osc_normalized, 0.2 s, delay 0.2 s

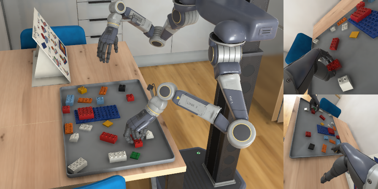R 421 -291 141, 0 0 -100, 58 82 0, 96, tips 15 -12 123, 21 106 124, 4 106 125, -13 107 122, -28 104 102. L 413 221 26, 0 0 -100, -99 -11 0, 26, tips 15 -27 124, 24 -67 125, 7 -67 125, -10 -43 55, -22 -42 51. Base. Camera 664 1242 907, -21 -81 -54, -97 24 2

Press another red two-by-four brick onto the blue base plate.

[-0.001, -0.002, 0.000, 0.000, 0.000, 0.000, -1.00, 0.000, 0.000, 0.000, 0.000, 0.000, 0.000, 0.000, 0.000, 0.000, 0.000, 0.000, 0.000, 0.000, 0.000, 0.000, 0.014, -0.045, 0.074, -0.001, 0.004, -0.014, 0.78, 0.000, -0.012, -0.006, 0.000, 0.000, 0.000, -0.002, 0.007, 0.000, 0.000, 0.000, 0.000, 0.000, 0.000, 0.000, 0.000, 0.000, 0.000]
